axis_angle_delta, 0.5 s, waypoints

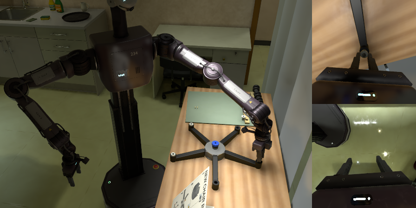R 286 -382 2, 0 0 -100, 86 -50 0, 75. L 601 510 73, 11 6 -99, -47 88 0, 23. Base. Camera 1351 -314 1127, -77 28 -58, 37 93 -4

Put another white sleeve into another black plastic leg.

right position: 0.0 0.0 0.0; rotation: -0.98 -0.15 0.15 0.1
left position: 0.0 -0.1 -1.7; rotation: -0.29 0.73 -0.62 0.2; gripper: 0.0
base: 0.0 0.0 0.0
